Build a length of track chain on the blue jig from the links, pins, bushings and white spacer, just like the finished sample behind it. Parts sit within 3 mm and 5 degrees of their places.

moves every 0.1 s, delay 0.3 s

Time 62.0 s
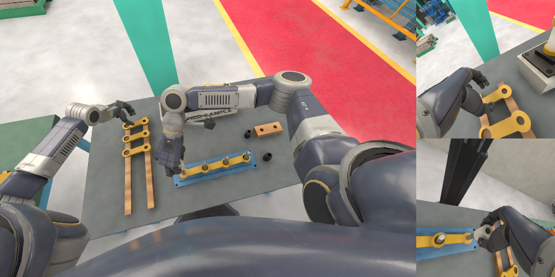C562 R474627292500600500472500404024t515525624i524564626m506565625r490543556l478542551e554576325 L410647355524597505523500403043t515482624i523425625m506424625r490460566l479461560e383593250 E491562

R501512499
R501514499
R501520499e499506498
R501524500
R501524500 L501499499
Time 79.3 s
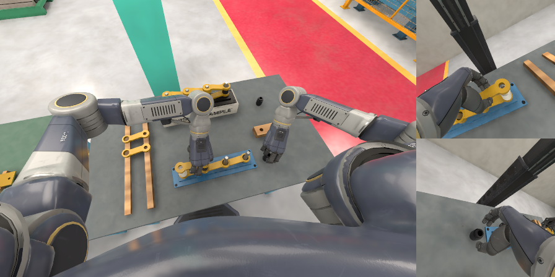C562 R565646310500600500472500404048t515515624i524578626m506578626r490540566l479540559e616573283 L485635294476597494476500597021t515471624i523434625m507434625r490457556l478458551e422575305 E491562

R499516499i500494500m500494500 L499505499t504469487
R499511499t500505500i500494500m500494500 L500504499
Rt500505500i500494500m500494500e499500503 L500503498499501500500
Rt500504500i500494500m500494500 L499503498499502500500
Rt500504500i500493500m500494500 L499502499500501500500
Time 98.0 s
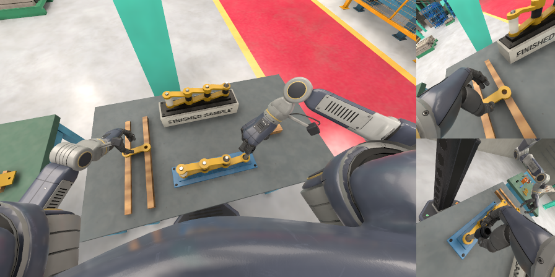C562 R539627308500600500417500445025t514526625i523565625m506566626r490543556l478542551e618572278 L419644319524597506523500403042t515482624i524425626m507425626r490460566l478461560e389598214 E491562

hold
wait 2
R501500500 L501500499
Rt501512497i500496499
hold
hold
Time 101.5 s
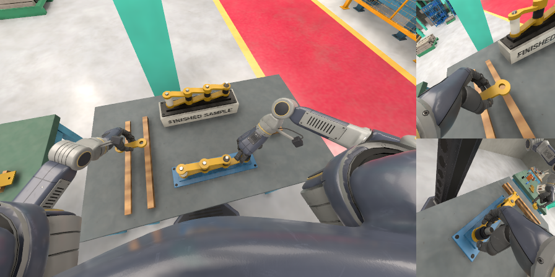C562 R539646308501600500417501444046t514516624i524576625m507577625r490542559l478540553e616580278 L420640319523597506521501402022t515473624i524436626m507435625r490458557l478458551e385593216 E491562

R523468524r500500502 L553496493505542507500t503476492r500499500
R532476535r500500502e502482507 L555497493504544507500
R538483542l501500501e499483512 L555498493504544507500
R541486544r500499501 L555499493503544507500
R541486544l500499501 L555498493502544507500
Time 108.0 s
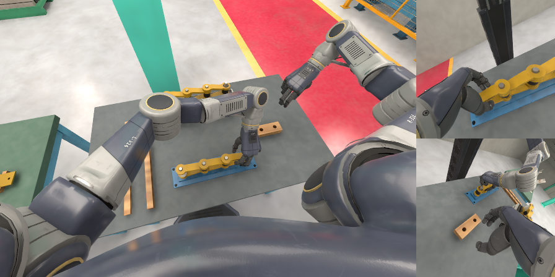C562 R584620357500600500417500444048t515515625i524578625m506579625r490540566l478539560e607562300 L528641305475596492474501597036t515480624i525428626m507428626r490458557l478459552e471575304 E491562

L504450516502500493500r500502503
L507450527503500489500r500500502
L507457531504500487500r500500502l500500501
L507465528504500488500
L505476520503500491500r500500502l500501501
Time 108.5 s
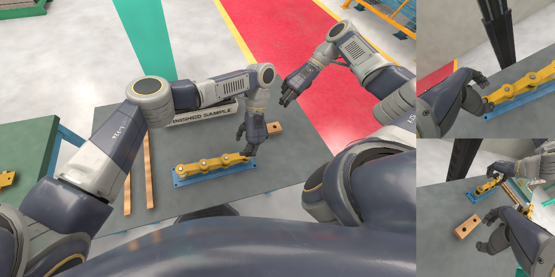C562 R584620358500600500417500444048t515515625i524578625m506579625r490540566l478539560e607562300 L530621310483598495475501597043t515482624i524424626m507425626r490460564l478460557e468566308 E491562

L503486511502500494500
L501493504
Ll501500501
hold
hold
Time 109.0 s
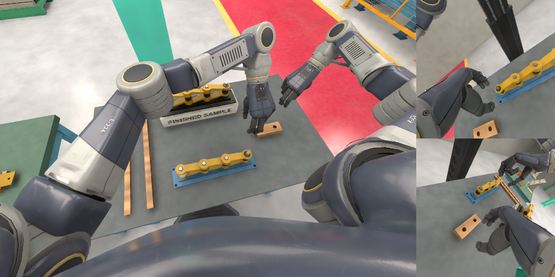C562 R584620357500600500417500444048t515515625i524578625m506579625r490540566l478539560e607562300 L534607322500600500474500597043t515482624i524424626m507425626r490460566l478460559e467558308 E491562

hold
hold
hold
Ll500501500
hold
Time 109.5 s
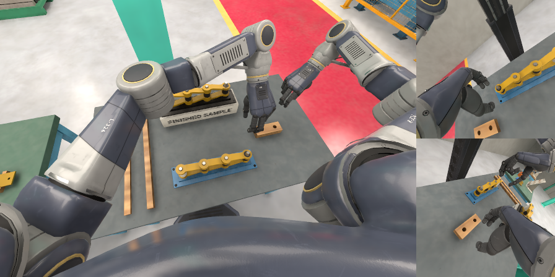C562 R584620357500600500417500444048t515515625i524578625m506579625r490540566l478539560e607562300 L534607323500600500475500597043t515482624i524424626m507425626r490460566l479460559e468558308 E491562

hold
hold
hold
hold
hold
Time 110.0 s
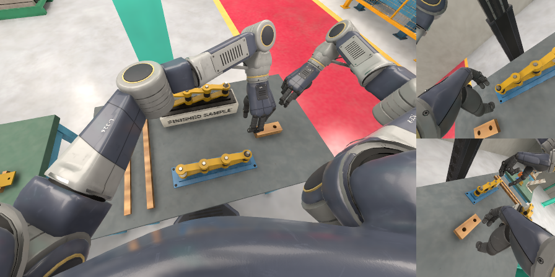C562 R584620357500600500417500444048t515515625i524578625m506579625r490540566l478539560e607562300 L534607323500600500475500597043t515482624i524424626m507425626r490460566l479461559e468558308 E491562

done
